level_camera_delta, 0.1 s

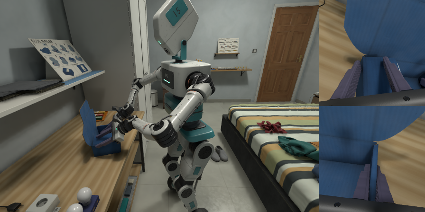R -440 589 985, -78 60 -19, -24 0 97, 10. L -378 521 764, -88 48 3, -21 -44 87, 52. Base. Camera 616, -1 37 93, 100 3 0

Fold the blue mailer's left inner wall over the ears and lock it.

R498517501499501507499 L498502499500500499499 B500500500
